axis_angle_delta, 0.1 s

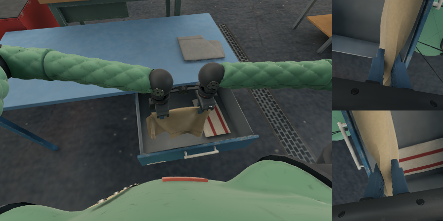R 465 -227 921, 0 0 -100, 100 -1 0, 13. L 466 -54 920, 0 0 -100, -100 1 0, 12. Base. Head -10 58. Camera 130 -16 1506, 52 -9 -85, -17 -98 0

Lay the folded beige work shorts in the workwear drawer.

right position: -1.4 -0.1 -2.3; rotation: -0.01 -1.00 -0.04 0.2; gripper: 0.6
left position: -1.3 0.0 -2.3; rotation: -0.13 -0.91 0.40 0.1; gripper: 0.7
base: 0.0 0.0 0.0
